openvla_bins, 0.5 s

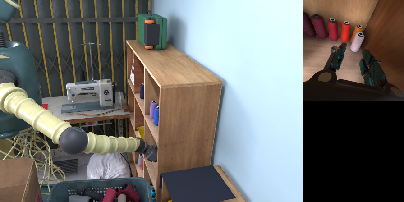R 106 372 1521, 81 51 28, 4 42 -90, 49. Base. Camera 1108, 2 -91 -42

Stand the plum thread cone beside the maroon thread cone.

39 101 149 128 124 126 112 128 128 128
